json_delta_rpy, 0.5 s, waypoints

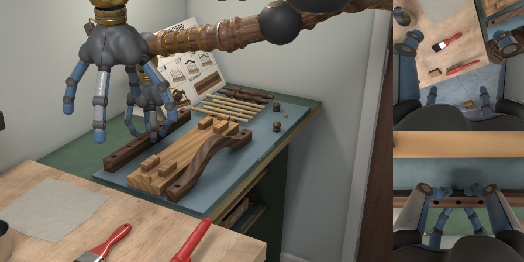R 837 -116 48, 0 0 -100, 91 41 0, 49, tips 0 -34 178, 33 -1 179, -1 35 179, -36 1 179. L 746 382 350, 0 0 -100, 0 -100 0, 195, tips 0 110 179, 110 0 179, 0 -110 179, -110 0 179. Base. Camera 399 1294 777, 18 -88 -44, -98 -20 -1

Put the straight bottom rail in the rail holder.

{"right": {"position": {"x": -2.8, "y": 1.0, "z": 12.1}, "grip": 0.15, "thumb": {"thumb_x": 0.0, "thumb_y": 8.6, "thumb_z": -4.4}, "index": {"index_x": -13.7, "index_y": 3.5, "index_z": -6.0}, "middle": {"middle_x": 3.1, "middle_y": -15.0, "middle_z": -5.9}, "ring": {"ring_x": 12.2, "ring_y": -2.8, "ring_z": -4.7}}, "left": {"position": {"x": 0.1, "y": -0.1, "z": 0.0}, "rotation": {"roll": 0.1, "pitch": 0.1, "yaw": 0.0}}, "base": {"forward": 0.0, "left": 0.1, "turn_left": 0.0}}
